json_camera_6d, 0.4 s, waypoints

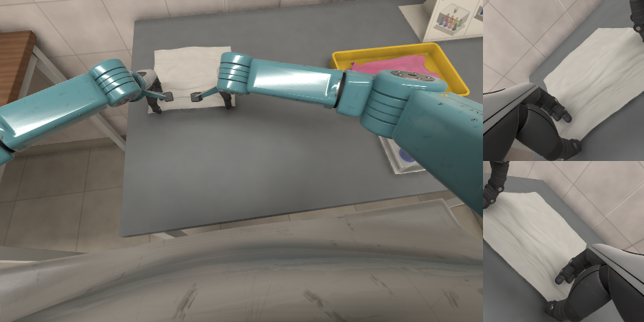R -41 -181 663, -1 40 92, -13 -91 39, 36, tips 15 20 125, 21 64 126, 4 79 125. L -235 -166 656, 0 39 92, 13 91 -39, 38, tips 15 -22 125, 21 -66 127, 4 -82 126. Base. Head -9 66. Camera 546, 0 -41 -91
{"right": {"position": [-0.041, -0.181, 0.663], "rotation": [-0.991, 0.120, -0.059, -0.134, -0.910, 0.392], "gripper": 0.036, "thumb": [0.015, 0.020, 0.125], "index": [0.021, 0.064, 0.126], "middle": [0.004, 0.079, 0.125]}, "left": {"position": [-0.235, -0.166, 0.656], "rotation": [0.991, -0.120, 0.053, 0.131, 0.913, -0.387], "gripper": 0.038, "thumb": [0.015, -0.022, 0.125], "index": [0.021, -0.066, 0.127], "middle": [0.004, -0.082, 0.126]}, "base": [0.000, 0.000, 0.000], "head": [-0.150, 1.149]}

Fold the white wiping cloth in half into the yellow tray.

{"right": {"position": [-0.040, -0.176, 0.666], "rotation": [-0.991, 0.121, -0.056, -0.133, -0.910, 0.392], "gripper": 0.026, "thumb": [0.015, 0.029, 0.125], "index": [0.021, 0.060, 0.125], "middle": [0.004, 0.079, 0.125]}, "left": {"position": [-0.235, -0.160, 0.658], "rotation": [0.991, -0.118, 0.056, 0.131, 0.910, -0.394], "gripper": 0.029, "thumb": [0.015, -0.029, 0.125], "index": [0.021, -0.063, 0.126], "middle": [0.004, -0.082, 0.126]}, "base": [0.000, 0.000, 0.000], "head": [-0.151, 1.149]}
